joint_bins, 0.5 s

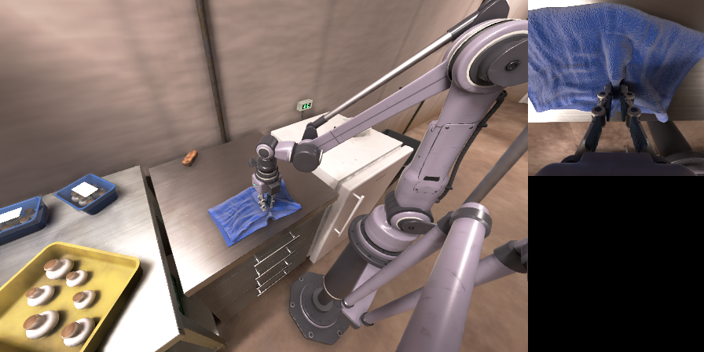R joints -26 11 136 0 90 39, 320 155 31, 0 0 -100, -22 -98 0, 12. Camera 59 422 521, 52 -51 -69, -70 -72 0

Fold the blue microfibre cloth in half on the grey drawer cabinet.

129 125 125 128 128 127 92
